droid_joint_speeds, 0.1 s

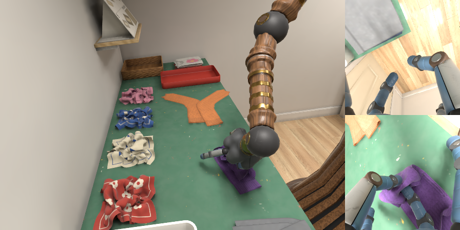R joints -10 47 -90 53 38 -107 -20, 550 -1 48, 3 -70 -72, -3 72 -70, 4, tips 0 -14 177, 116 0 177, -1 9 173, -116 0 177. L joints 102 58 -94 111 58 -98 28, 462 597 269, 0 0 -100, -95 -32 0, 35, tips 0 28 179, 146 0 157, 0 -27 178, -143 0 160. Torso joints 559. Base. Camera 769 649 644, -1 -85 -52, -99 7 -10

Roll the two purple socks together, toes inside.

[-0.12, 0.01, -0.01, -0.13, -0.01, 0.01, -0.05, 1.00, 0.000, 0.000, 0.000, 0.000, 0.000, 0.000, 0.000, 0.000, 0.000, 0.000, 0.000, 0.000, 0.00, 0.00, 0.00, 0.01, 0.00, 0.00, 0.01, 0.82, 0.000, 0.000, 0.000, 0.000, 0.000, 0.000, 0.000, 0.000, 0.000, 0.000, 0.000, 0.000, 0.000, 0.000, 0.000, 0.00]
